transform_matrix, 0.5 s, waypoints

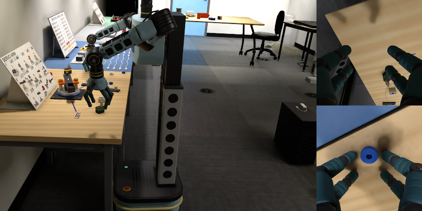R 391 -505 17, 4 7 -100, -88 48 0, 37, tips 18 -27 131, 19 26 131, -19 27 131, -19 -27 131. L 280 437 136, -6 -17 -98, 94 -34 0, 54, tips 19 35 131, 19 -35 131, -19 -35 131, -19 35 131. Base. Camera 201 1788 674, -12 -92 -37, -99 11 6
right matrix: -0.476 -0.878 0.038 0.391 -0.876 0.478 0.071 -0.505 -0.080 0.001 -0.997 0.017; gripper: 0.037; thumb: 0.018 -0.027 0.131; index: 0.019 0.026 0.131; middle: -0.019 0.027 0.131; ring: -0.019 -0.027 0.131
left matrix: 0.338 0.939 -0.058 0.280 0.924 -0.343 -0.167 0.437 -0.177 0.003 -0.984 0.136; gripper: 0.054; thumb: 0.019 0.035 0.131; index: 0.019 -0.035 0.131; middle: -0.019 -0.035 0.131; ring: -0.019 0.035 0.131
base: 0.000 0.000 0.000

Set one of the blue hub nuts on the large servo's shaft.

right matrix: -0.475 -0.879 0.038 0.391 -0.876 0.477 0.071 -0.505 -0.080 0.000 -0.997 0.017; gripper: 0.007; thumb: 0.018 -0.015 0.130; index: 0.019 0.015 0.129; middle: -0.019 0.015 0.129; ring: -0.019 -0.014 0.129
left matrix: 0.340 0.939 -0.057 0.280 0.924 -0.345 -0.166 0.437 -0.176 0.004 -0.984 0.136
